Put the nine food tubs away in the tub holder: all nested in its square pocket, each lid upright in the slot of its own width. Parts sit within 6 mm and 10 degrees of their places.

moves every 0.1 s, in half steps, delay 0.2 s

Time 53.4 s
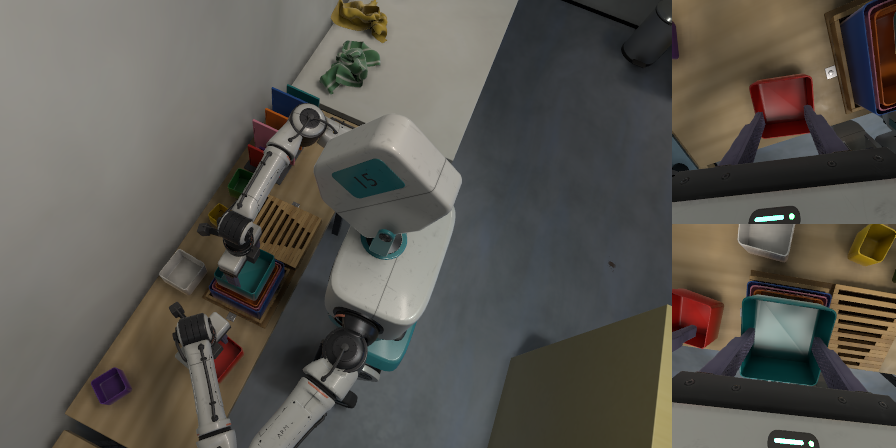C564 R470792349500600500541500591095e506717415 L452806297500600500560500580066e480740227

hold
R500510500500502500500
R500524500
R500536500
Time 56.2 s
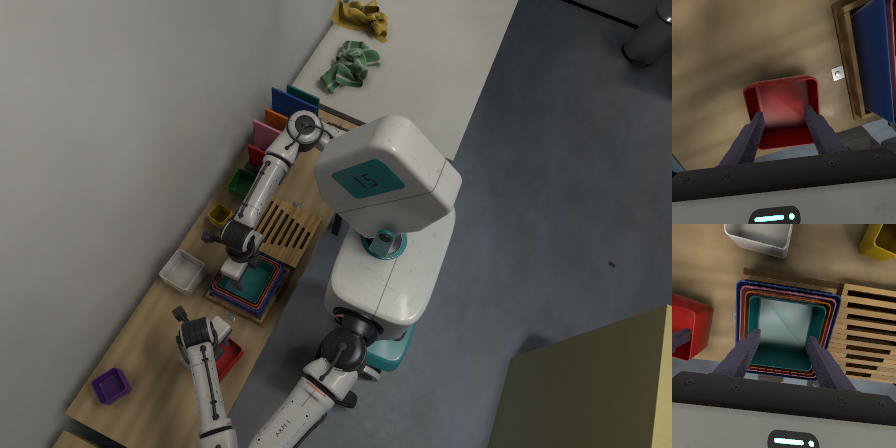C564 R469802351500600500542500591077e505722417 L452817297500600500560500580066e479743227

R491502577e522496558 L500508500
R491510592500498500500e527498564
R490512599500496500500
R488512600
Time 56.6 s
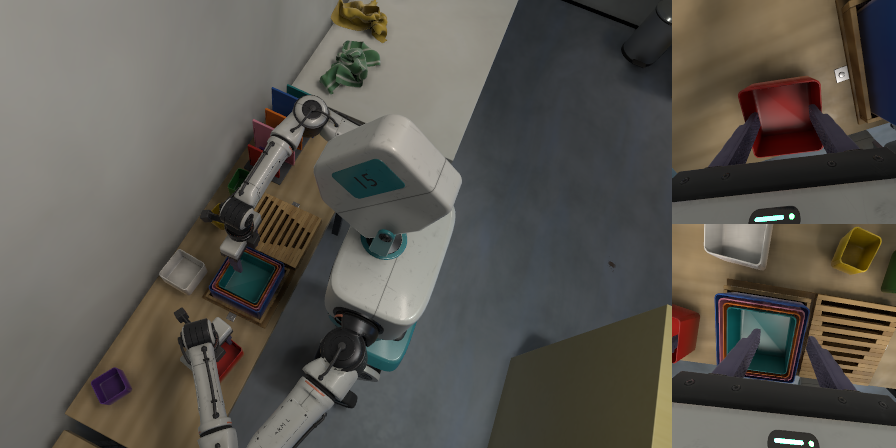C564 R467801367499600499541501591077e509721429 L452820297500600500560500580082e479743228

R488512600502498499500
R489512602502496499500
R489512602e535506548
R488512600502498499500e534504541
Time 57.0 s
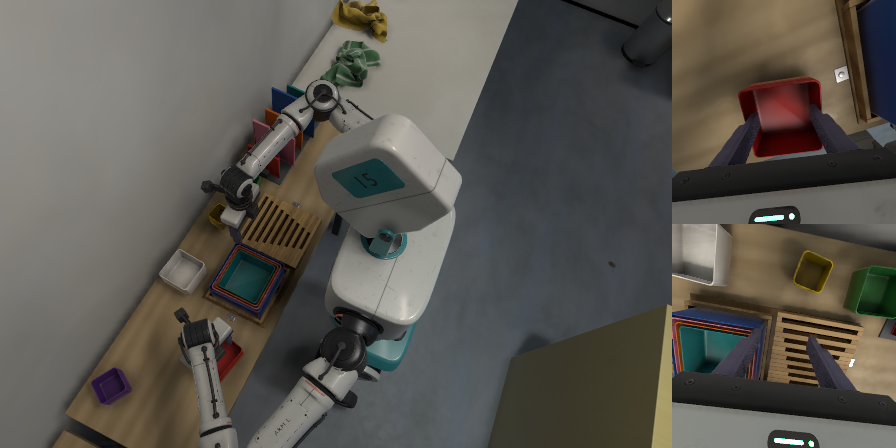C564 R465804390500600499538501592077e517724443 L452820297500600500560500580082e479743228

R488510600502498499500e533510538
R488510600502498499500e531512534
R489510597500498500500e529512531
R491510586500498500500e524512524
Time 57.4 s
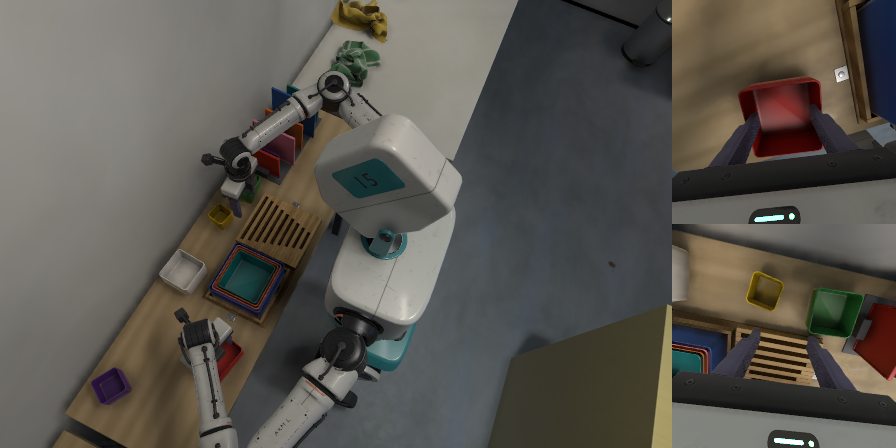C564 R462806412500600500537500593077e525726452 L452820297500600500560500580082e479743227

R492508574503498501463e519508518
R494506553503498501500e511504510
R496504535e507502506
R497502517
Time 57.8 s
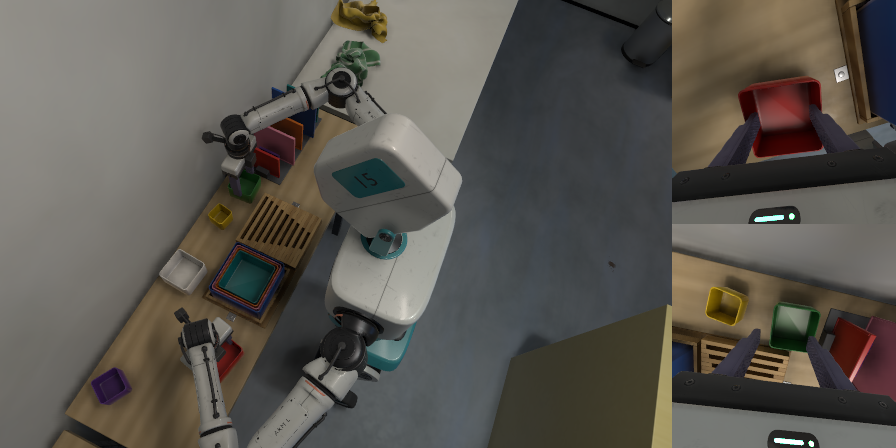C564 R460808429500600500535500594062e529728456 L452820297500600500560500580082e479743227

R498500505
hold
hold
hold
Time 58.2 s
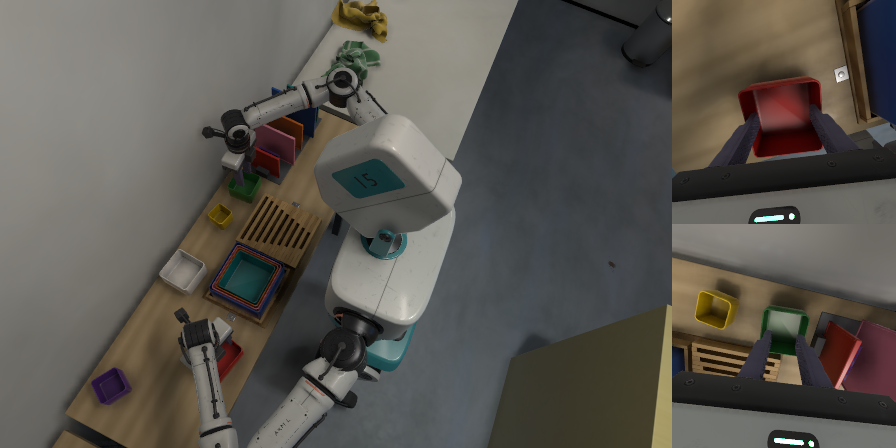C564 R460808431500600500535500594040e530728456 L452820297500600500560500580082e479743227

hold
hold
L500488500
L500472500
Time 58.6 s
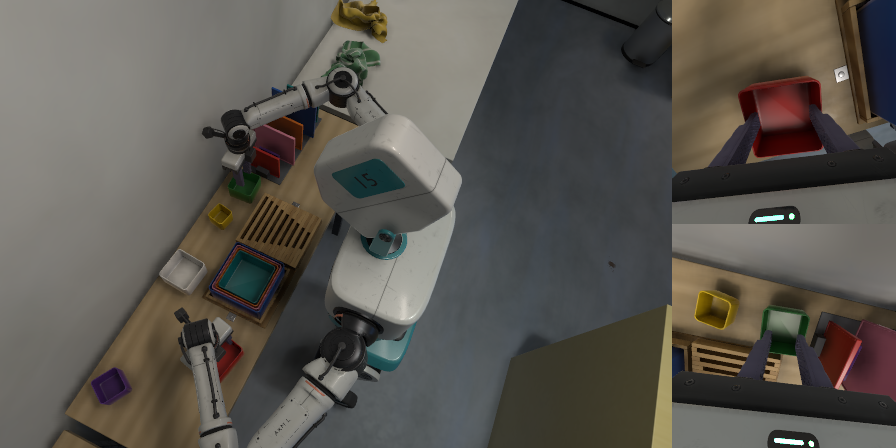C564 R460808431500600500535500594040e530728456 L452820297500600500560500580082e479743227

L498454501
L500438504
L504424514
L510416526500498500500
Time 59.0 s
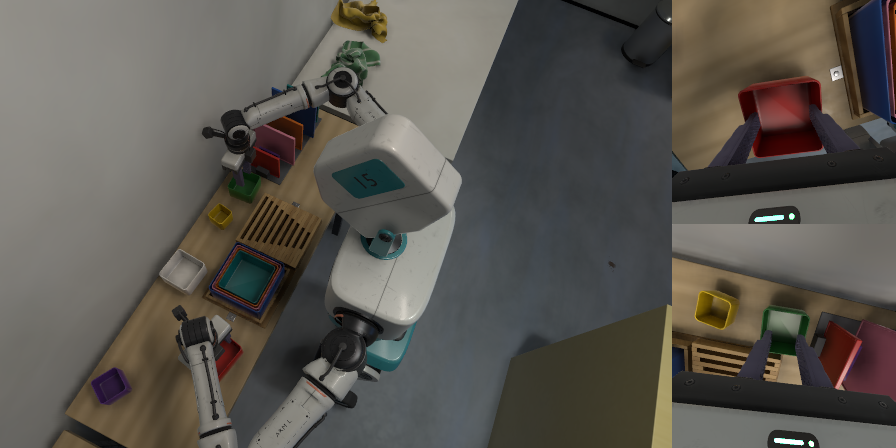C564 R460808431500600500535500594040e530728456 L452810297500600500559500580082e479741227

L518428549500494500500e461480535
L523448571500492500500
L527468584500490500500
L530484590500490500500
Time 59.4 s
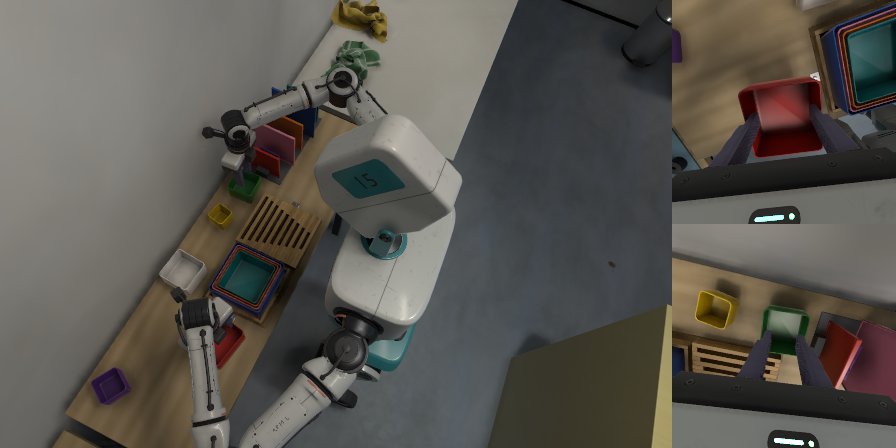C564 R460808431500600500535500594040e529728456 L456795307500600500556500583082e472737235

L531492591501490497500
L532494593502490499500
L533496592502490499500e461490593
L532496589502490499500e469486591
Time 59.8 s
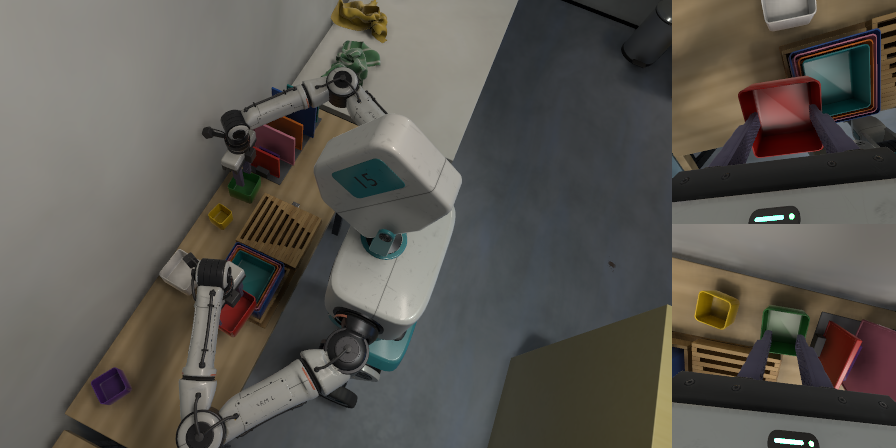C564 R460808431500600500535500594040e529728456 L462792328500600500549500587082e459737254

L527498578502490499500
L521502565500492500500
L516508545
L511510528503498501500
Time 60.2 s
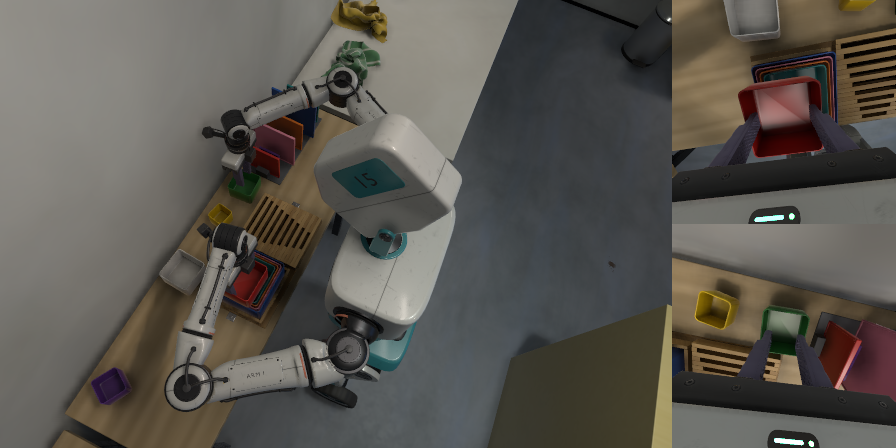C564 R460808431500600500535500594040e529728456 L468792345500600499543501590082e454735273

L506506513
L502502504
hold
hold
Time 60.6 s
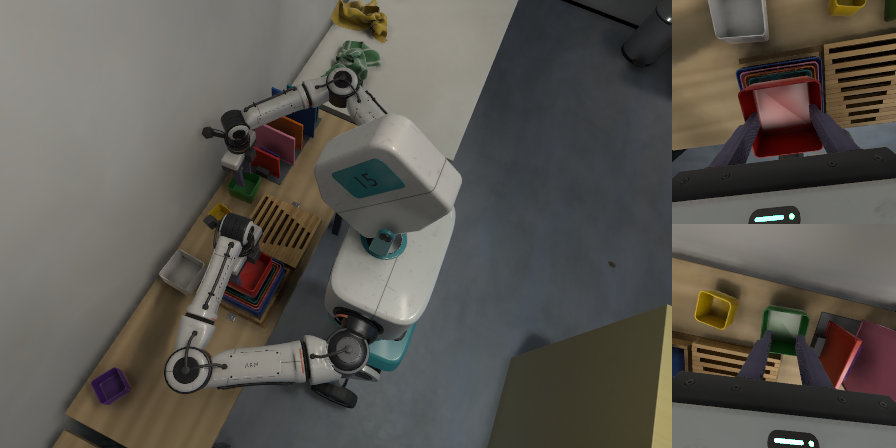C564 R460808431500600500535500594040e529728456 L470793349500600500542500591082e453736277

hold
hold
hold
hold
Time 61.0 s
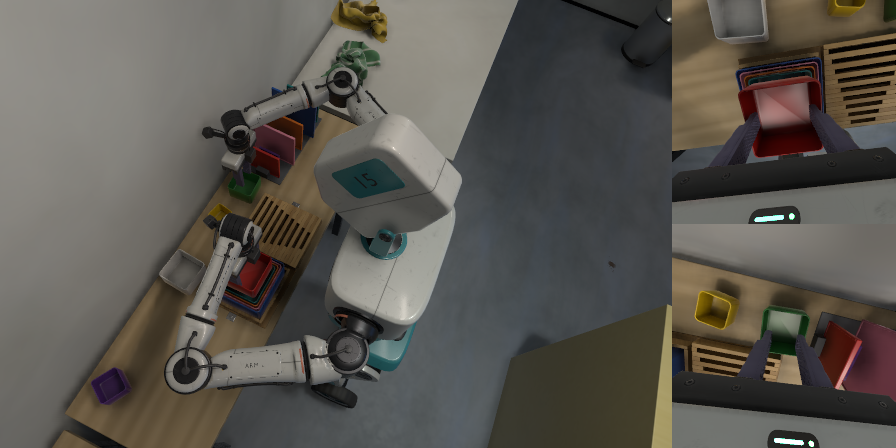C564 R460808431500600500535500594040e529728456 L470793349500600500542500591082e453736277

hold
hold
L497510499
L497522499499500498500
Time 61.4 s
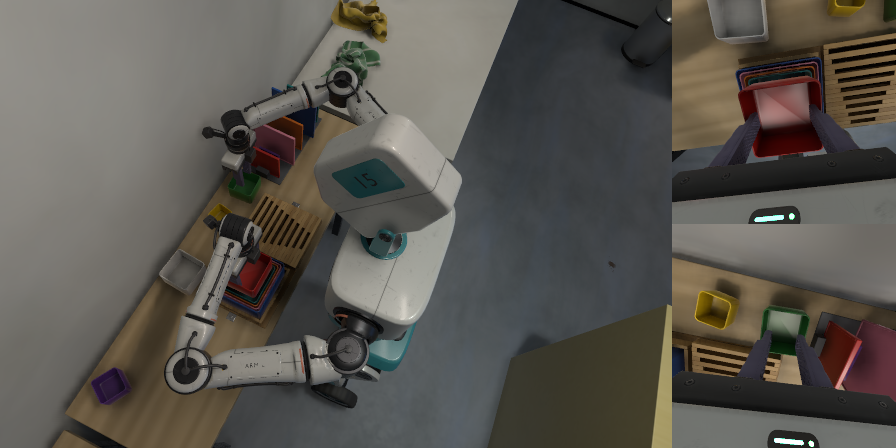C564 R460808431500600500535500594040e530728456 L470793349500600500542500591082e453736276

L500534500
L500544500
L500552500
L500556500
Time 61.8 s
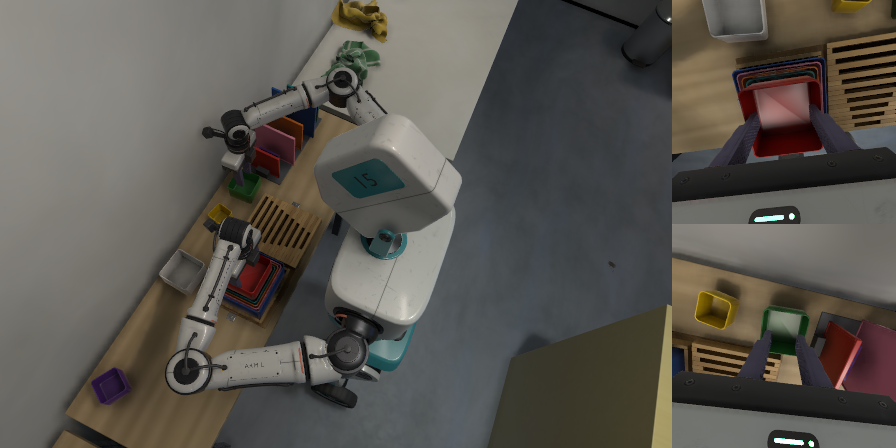C564 R460808431500600500535500594040e530728456 L469801349501600500542500591082e453740276

L500550500
L500538500
L500528500
L500520500500498500490
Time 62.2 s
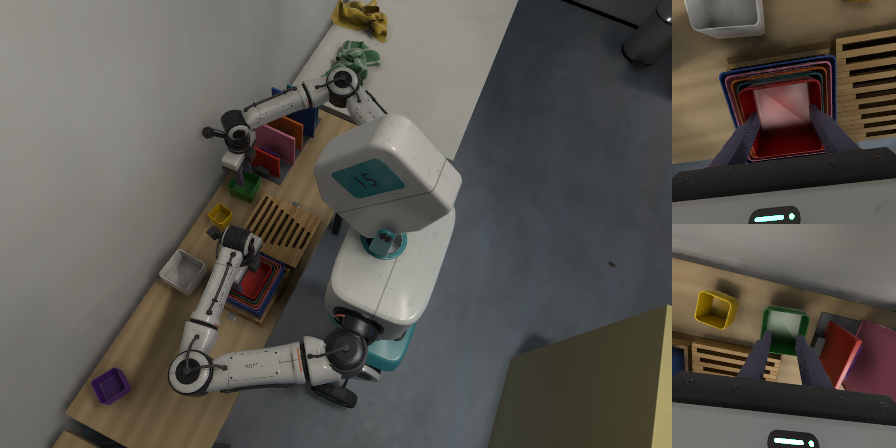C564 R460808431500600500535500594040e530728456 L469812349501600500542500591082e454745276

L500510500500498500490
L500500500500500500490
L500500500500502500490
L500500500500500500491
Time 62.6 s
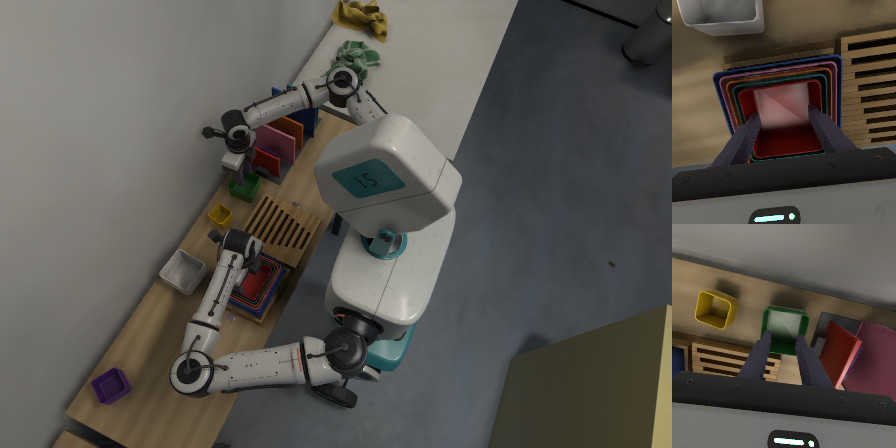C564 R460808431500600500535500594040e530728456 L469814349501600500541500591072e454747276

hold
hold
hold
L500486500
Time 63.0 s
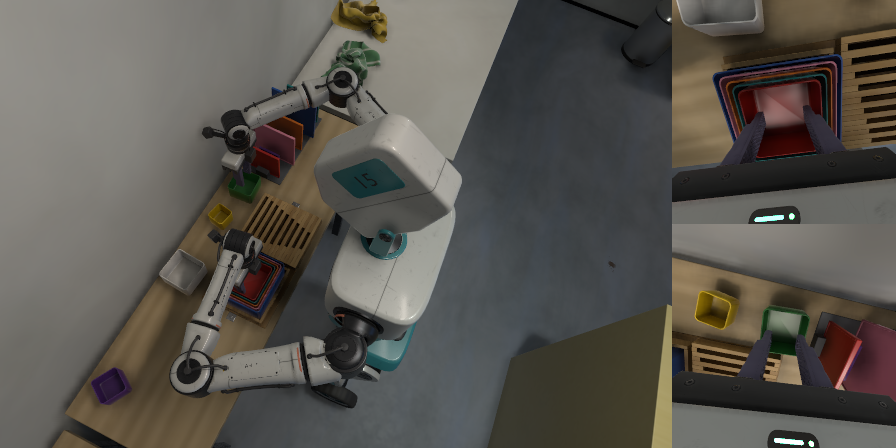C564 R460808431500600500535500594040e529728456 L469814349500600500541500591063e454747276

L500470500
L500454500e497472499
L498446501e497464503
L484456503500502500500
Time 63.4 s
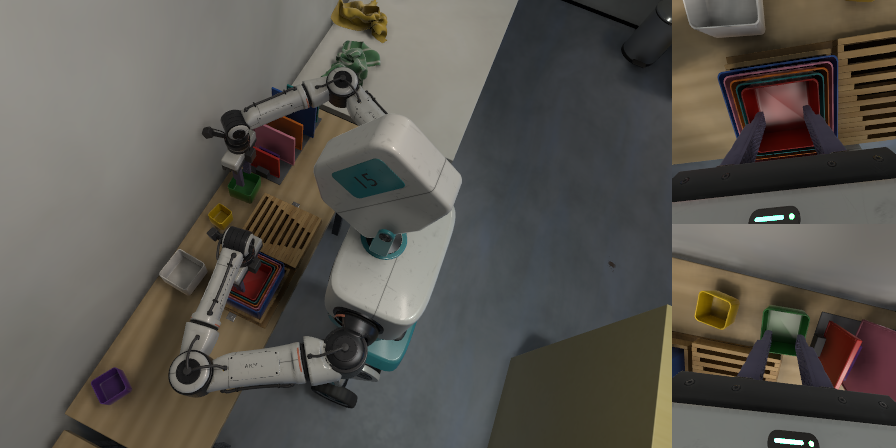C564 R460808431500600500535500594040e529728456 L469808349500600500541500591063e453743276

L465474505
L442490507500502500500
L423502509500504500500
L409508513500504500500
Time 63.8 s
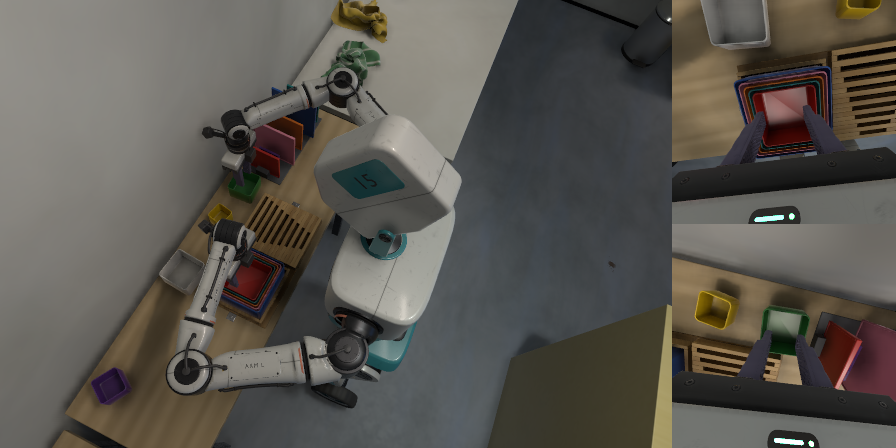C564 R460808431500600500535500594040e530728456 L462802350500600500543500590063e453740276

L401508514501506502500
L397508514501506502500
L398508513501504502500
L411510512501504502500e498492529
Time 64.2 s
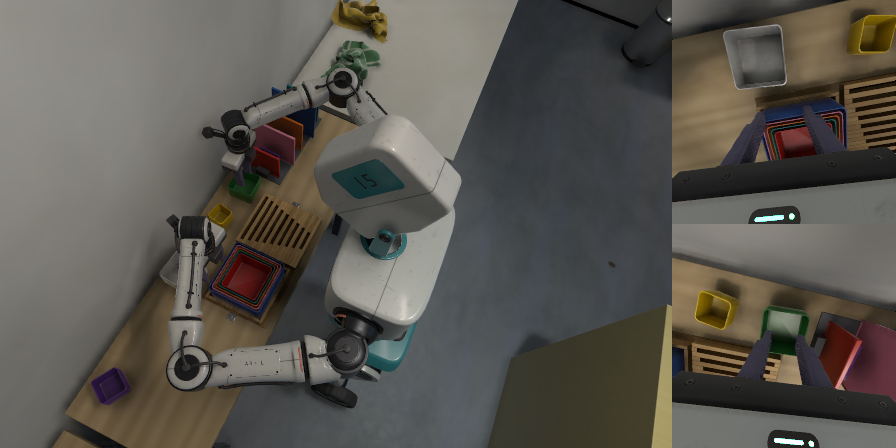C564 R460808431500600500535500594040e530728456 L440803353501600500546499589063e453741279

L425512510500504504489e498494534
L447514509
L469518505501502502500
L484512503
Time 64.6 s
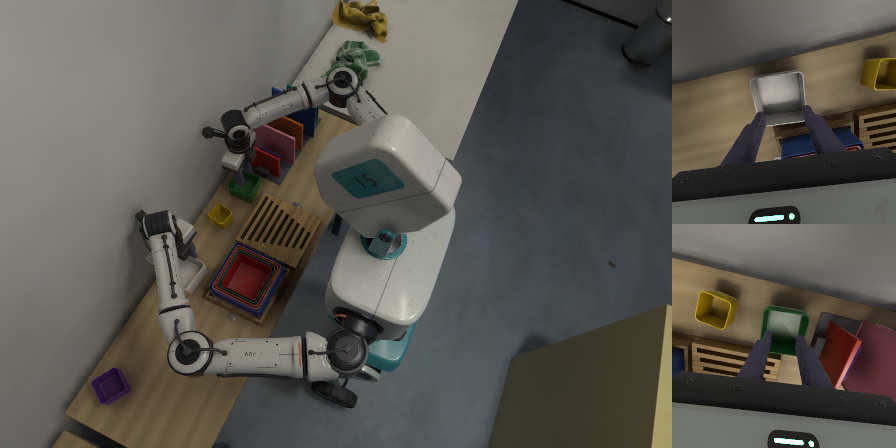C564 R460808431500600500535500594040e529728456 L424806355501600500549500587063e453740286

hold
hold
hold
hold
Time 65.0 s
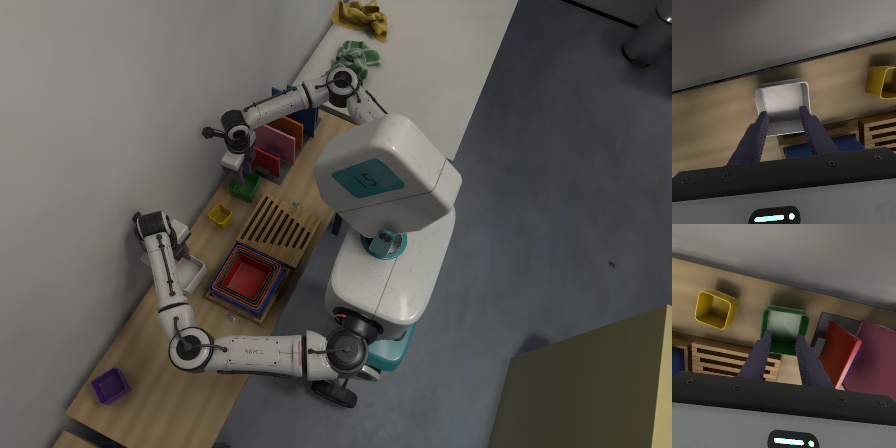C564 R460808431500600500535500594040e529728456 L422807356500600500549500587052e453741287

hold
L500514500
L502528499
L502544499
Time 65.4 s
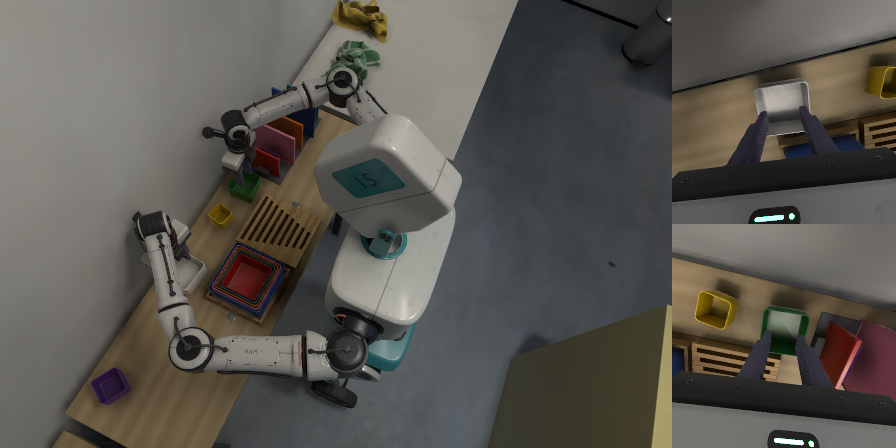C564 R460808431500600500535500594040e529728456 L422808356500600500549500587052e453742287

L500550500
L502546499
L500532500500498500525
L500518500
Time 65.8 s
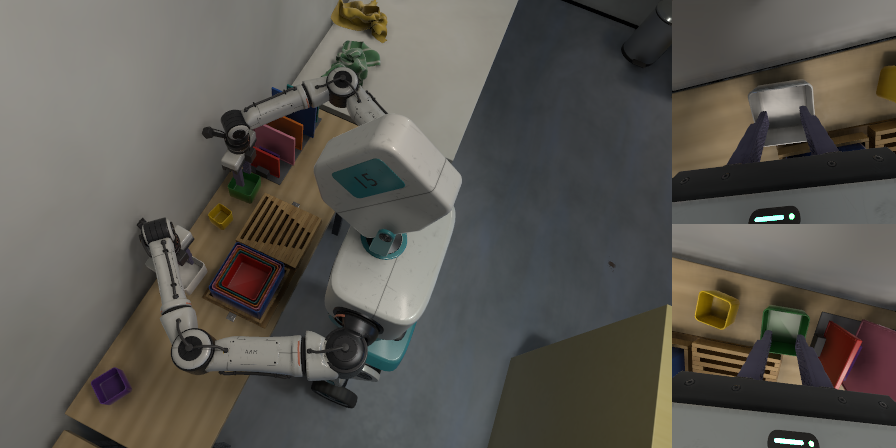C564 R460808431500600500535500594040e529728456 L422818355500600500549500587052e453747287

L500506500501500502500
hold
hold
hold
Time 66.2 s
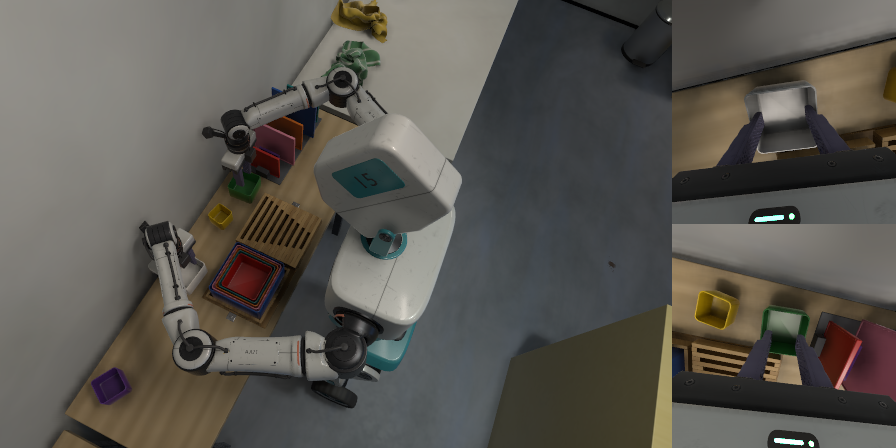C564 R460808431500600500535500594040e529728456 L422821355500600500549500587069e453748287

hold
hold
hold
L500498500
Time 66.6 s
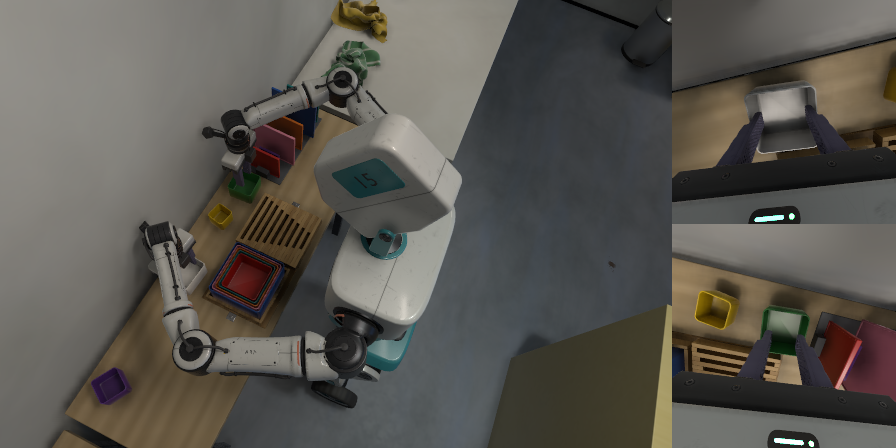C564 R460808431500600500535500594040e529728456 L422821355500600500549500587069e453748287

L500486500
L500470500
L500448500
L500430500e497460497
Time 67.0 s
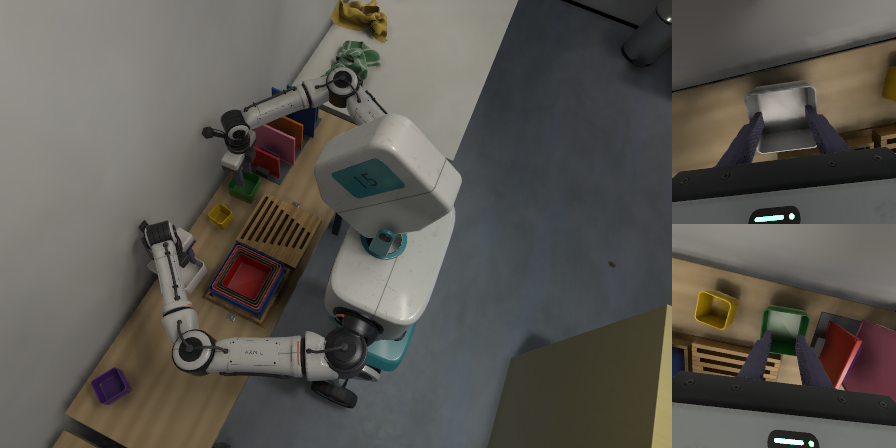C564 R460808431500600500535500594040e529728456 L422818355500600500549500587069e453747286

L511416499
L527410496
L552424494499498498500
L575448490499496498500
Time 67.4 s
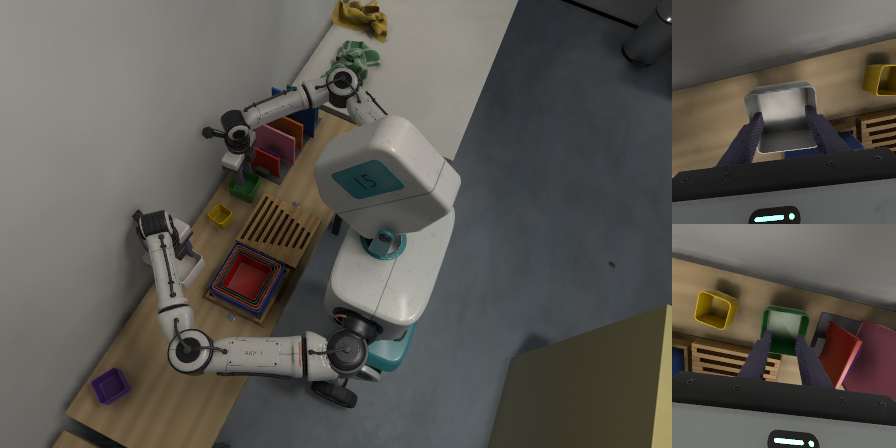C564 R460808431500600500535500594040e530728456 L425800355499600500549500587069e452738285

L591476487500494500500
L602494487500494500500e502496471
L603504486499496498500e502500479
L602506487499496498500e501500484
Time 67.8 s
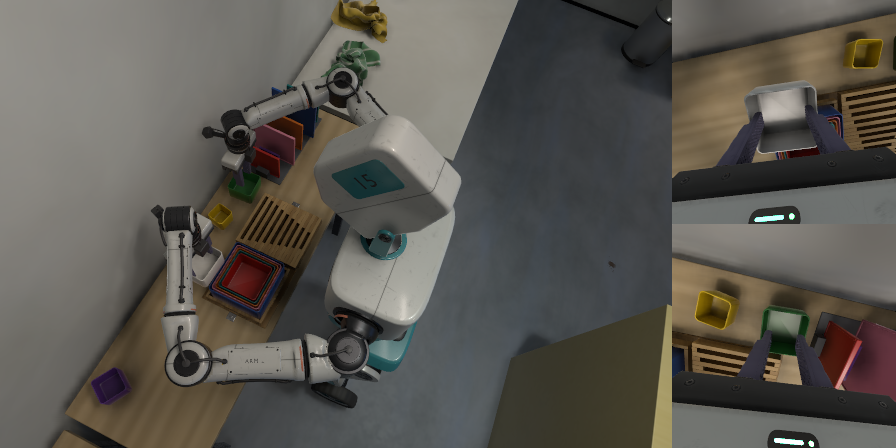C564 R460808431500600500535500594040e530728456 L444793352499600500545500589069e453735278

L592508489499496498500
L579506490498496496500
L558504493
L538502496501498497500
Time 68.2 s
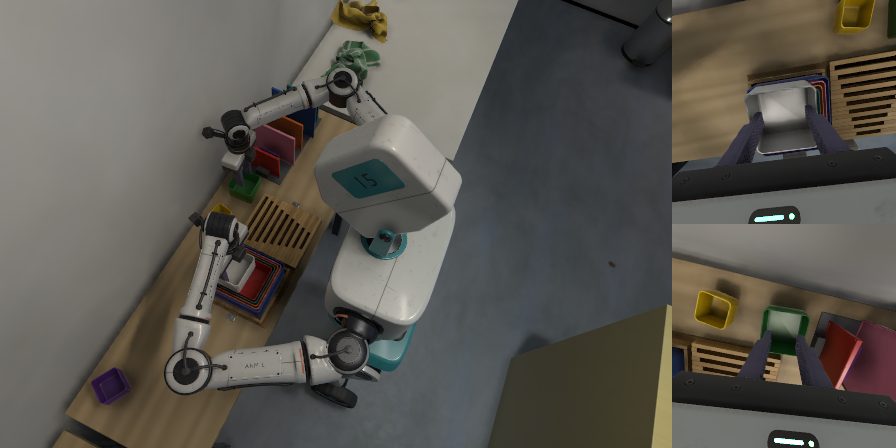C564 R460808431500600500535500594040e529728456 L464794350499600500542501591069e453736276

L519502498
hold
hold
L500500500
